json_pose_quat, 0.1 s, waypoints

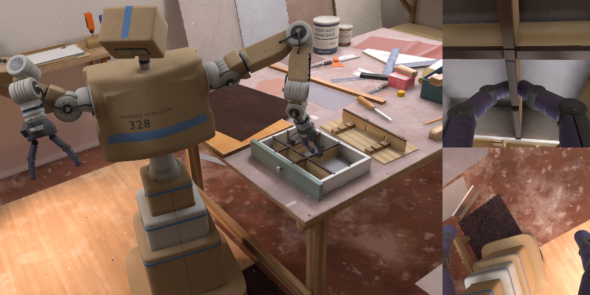R 305 -353 303, 42 10 -90, -31 -92 -25, 126, tips 0 -74 146, 0 74 147. L 211 555 56, 1 36 -93, -97 -24 -10, 1, tips 0 7 144, 0 -10 145. Base. Camera 1491 -167 981, -83 22 -52, 31 95 -8
{"right": {"position": [0.305, -0.353, 0.303], "rotation": [0.093, -0.957, 0.183, -0.203], "gripper": 0.126, "thumb": [0.000, -0.074, 0.146], "index": [0.000, 0.074, 0.147]}, "left": {"position": [0.211, 0.555, 0.056], "rotation": [0.145, -0.780, 0.599, 0.108], "gripper": 0.001, "thumb": [0.000, 0.007, 0.144], "index": [0.000, -0.010, 0.145]}, "base": [0.000, 0.000, 0.000]}

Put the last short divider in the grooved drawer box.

{"right": {"rotation": [0.093, -0.957, 0.183, -0.204]}, "left": {"position": [0.211, 0.554, 0.056], "gripper": 0.000}, "base": [-0.001, 0.000, 0.000]}
